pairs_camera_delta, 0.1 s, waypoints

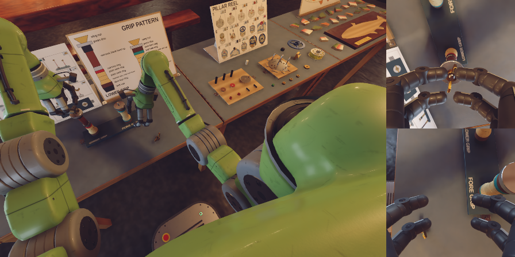R -237 -42 674, -45 66 61, -50 -75 44, 55, tips 18 -36 136, 18 35 136, -18 36 135, -18 -36 136. L -445 -75 588, 0 53 85, 24 82 -51, 7, tips 19 12 131, 18 -11 130, -18 -12 130, -18 12 131. Base. Camera 1456, 0 -53 -85

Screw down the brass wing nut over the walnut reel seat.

R: position x=+50 y=+47 z=+18 rotation rx=+13.2 ry=+0.0 rz=-29.3 grip=-1 index index_x=+0 index_y=+0 index_z=+0 middle middle_x=+0 middle_y=-1 middle_z=+1 ring ring_x=+0 ring_y=+1 ring_z=+0 | L: position x=+0 y=+1 z=-1 rotation rx=-0.1 ry=-21.7 rz=-34.4 grip=+1 thumb thumb_x=+0 thumb_y=+0 thumb_z=+0 index index_x=+0 index_y=+0 index_z=+0 middle middle_x=+0 middle_y=+1 middle_z=+0 ring ring_x=+0 ring_y=+0 ring_z=+0 | base forward=+1 left=+0 turn_left=+0.0
